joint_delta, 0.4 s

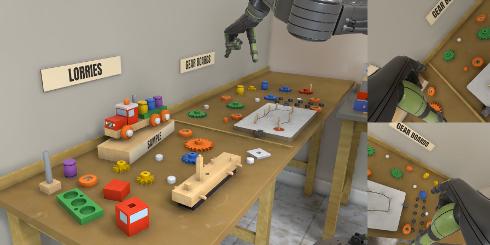R joints 128 26 -95 128 88 -86 102, 359 -34 1155, 0 0 -100, 100 0 0, 72, tips 15 -12 123, 15 105 124, 6 44 75, -10 40 66, -22 39 60. L joints 84 88 -71 126 74 -72 41, 412 355 1075, 0 0 -100, -100 0 0, 72, tips 15 12 123, 15 -105 124, 6 -43 74, -10 -40 66, -22 -39 60. Torso joints 454. Base. Camera -310 1214 1244, 71 -61 -34, -65 -76 1

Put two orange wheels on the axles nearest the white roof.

R487543479510472502413490t500508502i500488502m500500500r500500500l500500500 L483461488497461507481490t500492501i500512501m500500500r500500500l501500501 B500500500
